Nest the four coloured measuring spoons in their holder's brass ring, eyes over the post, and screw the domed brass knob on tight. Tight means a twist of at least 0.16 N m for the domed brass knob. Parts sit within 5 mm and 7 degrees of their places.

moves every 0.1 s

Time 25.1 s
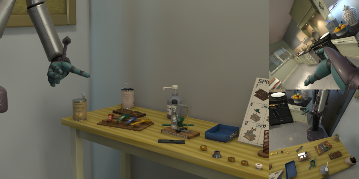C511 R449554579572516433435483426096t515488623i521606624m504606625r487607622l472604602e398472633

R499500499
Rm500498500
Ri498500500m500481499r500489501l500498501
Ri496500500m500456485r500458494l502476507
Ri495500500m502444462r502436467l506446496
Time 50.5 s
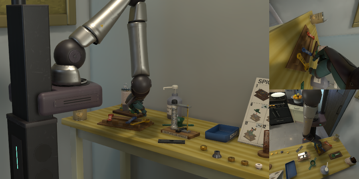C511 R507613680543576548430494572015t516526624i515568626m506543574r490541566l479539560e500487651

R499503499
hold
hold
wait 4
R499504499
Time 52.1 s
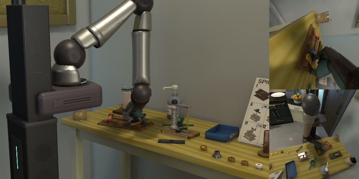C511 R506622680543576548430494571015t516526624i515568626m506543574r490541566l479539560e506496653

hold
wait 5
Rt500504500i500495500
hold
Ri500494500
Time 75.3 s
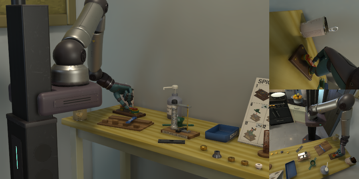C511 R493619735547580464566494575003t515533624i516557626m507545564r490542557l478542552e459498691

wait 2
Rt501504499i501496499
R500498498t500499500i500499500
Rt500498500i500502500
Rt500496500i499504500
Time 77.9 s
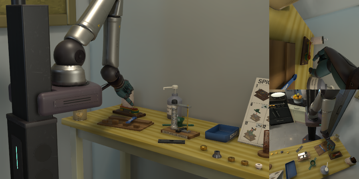C511 R495608710558578524472492596015t515526625i515569626m507543574r490540566l479539559e480481665

R502504475500473500500
R502503475500474500500
R502503475501474499500
R502503475501474499500
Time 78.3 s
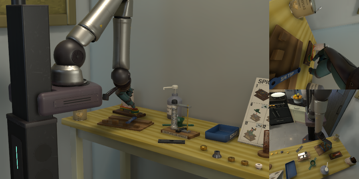C511 R495609703550577539446492584015t515526625i515569626m507543574r490540566l479539559e489482657

R502504475501474499500
R503504475500473499500
R503504475500473499500
R503504476500473499500
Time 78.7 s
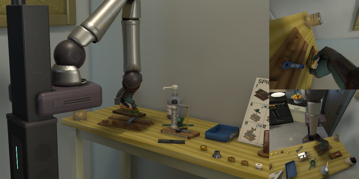C511 R496610697538576552425493566015t515526625i515569626m507543574r490540566l479539559e495483651

R503504475500474499500
R502505476500475500500
R502508480500479500500
R501511486500485500500
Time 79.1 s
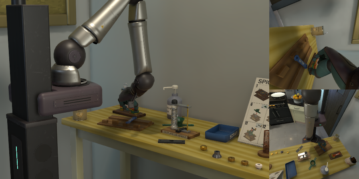C511 R496612690524576561410493543015t515526625i515569626m507543574r490540566l479539559e499485649

R501510492500491500500
hold
hold
hold
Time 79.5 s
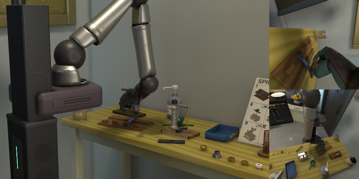C511 R496615688519576563407493536015t515526625i515569626m507543574r490540566l479539559e501488650

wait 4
R499499499
hold
hold
R499504499
R499509499
R499515499
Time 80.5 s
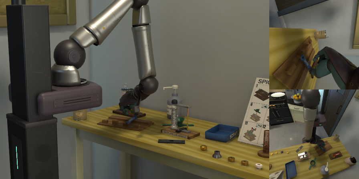C511 R496616688519576562407493536015t515526625i515569626m507543574r490540566l479539559e502489650

R500517499
R499516499
R499514499
R499509499
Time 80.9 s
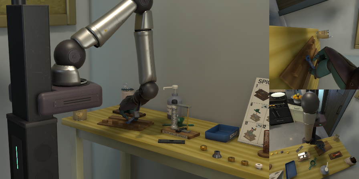C511 R496621688519576562407493536015t515526625i515569626m507543574r490540566l479539559e505494651

hold
hold
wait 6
Rt499505500i500494500
hold
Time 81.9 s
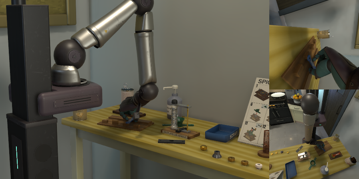C511 R496622688519576562407493536014t515527625i515568626m507543574r490540566l479539559e506495652

Rt500505500i500494500
Rt500505500i500494500
Rt500505500i501494500
Rt500505500i501494500
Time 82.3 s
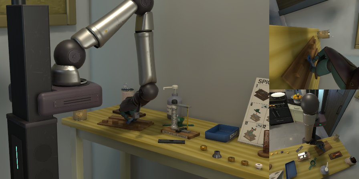C511 R496622688519576562407493536004t515533625i515560626m507543574r490540566l479539559e506495652

Rt500502499i500497499
Rt501506498i501493498m500500498r500500499l500501499
Rt501508497i501492497m500500497r500500497l501500497
Rt501509497i501491497
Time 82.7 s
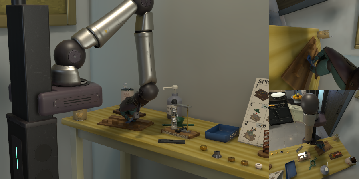C511 R496622688519576562407493536003t515533624i516559626m507543573r490541565l479539558e506495652

R500496500m500500497r500500497l501500497
R500490500500501500500t501508498m500500497r500500497l500500497
R499483504500505500500m500500497
R497478509500512500500m500500497r500500497l500501498
